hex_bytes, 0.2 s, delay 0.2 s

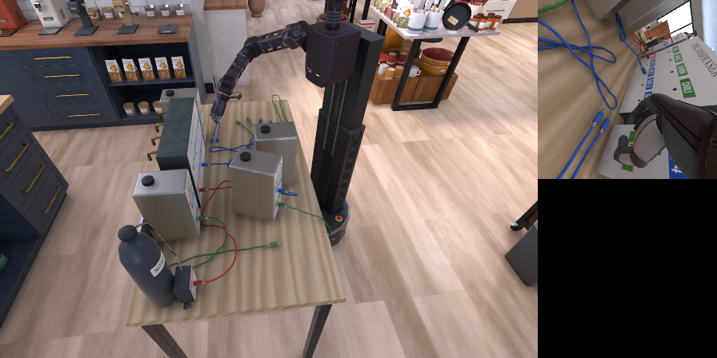R -271 865 1272, -40 91 9, -10 5 -99, 12, tips 14 22 91, 14 56 92, 5 37 62, -8 34 56, -18 33 50. Base. Camera 1830, 0 71 70, 100 0 0

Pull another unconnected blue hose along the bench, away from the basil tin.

7FF96B8AC7887BC75ADA6800800800800800800800800800800800800800800800800800800
